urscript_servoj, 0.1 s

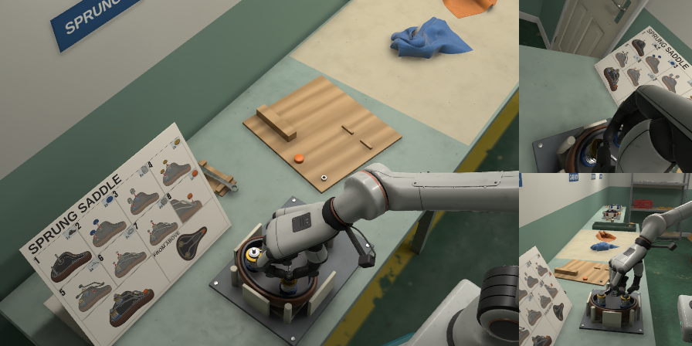R joints -23 -20 134 18 37 -50, 428 237 117, 2 3 -100, 71 70 3, 2, tips 26 50 154, 26 83 156, 9 63 106, -13 58 95, -30 57 85. Torso joints 371. Base. Camera 10 748 1256, 44 -45 -77, -72 -70 -1
servoj([-0.4014, -0.3455, 2.3421, 0.3067, 0.6392, -0.8711])
rq_move(252)
set_thumb([0.026, 0.050, 0.154])
set_index([0.026, 0.083, 0.156])
set_middle([0.009, 0.063, 0.106])
set_ring([-0.013, 0.058, 0.095])
set_little([-0.030, 0.057, 0.085])
set_torso([0.371])
set_base([0.000, 0.000, 0.0000])

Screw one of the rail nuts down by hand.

servoj([-0.4022, -0.3451, 2.3422, 0.3057, 0.6378, -0.8693])
rq_move(245)
set_thumb([0.021, 0.047, 0.154])
set_index([0.030, 0.085, 0.156])
set_ring([-0.014, 0.058, 0.094])
set_little([-0.029, 0.057, 0.084])
